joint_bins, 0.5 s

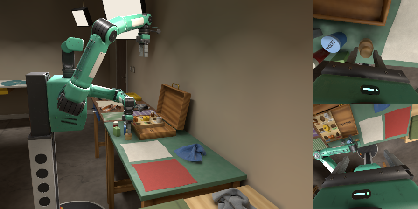R joints 156 9 -125 70 -25 102 -134, 499 -44 606, 0 0 -100, 0 -100 0, 110. L joints 71 33 -83 123 75 -96 88, 428 84 70, -1 0 -100, 0 -100 0, 48. Torso joints 650. Base. Camera 151 -1482 648, 29 93 -24, 96 -29 3

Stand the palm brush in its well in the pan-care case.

128 128 128 128 128 128 128 255 126 128 126 127 125 130 127 111 128 128 128 128
